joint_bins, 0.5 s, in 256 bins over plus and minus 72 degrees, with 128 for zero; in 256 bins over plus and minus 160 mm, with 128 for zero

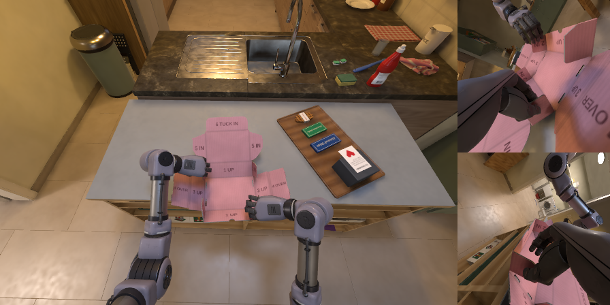R joints -2 -5 124 45 -99 -93, 415 -107 910, 45 21 -87, -20 97 13, 35, tips 15 22 124, 23 72 125, 5 72 125, -13 72 122, -33 73 109. L joints 24 -3 89 45 -94 -93, 564 108 905, 37 -19 -91, 16 98 -14, 0, tips 15 -41 125, 21 -54 126, 5 -53 125, -11 -51 122, -29 -50 109. Torso joints 498. Base. Head 0 58. Camera 229 0 1597, 53 0 -85, 0 -100 0

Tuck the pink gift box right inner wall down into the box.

128 128 128 128 128 128 59 128 134 128 128 123 128 128 123 128 129 122 128 129 122 129 128 128 128 128 128 128 0 128 128 128 128 128 128 128 128 128 128 127 128 128 128 128 128 128 128 128 128 128
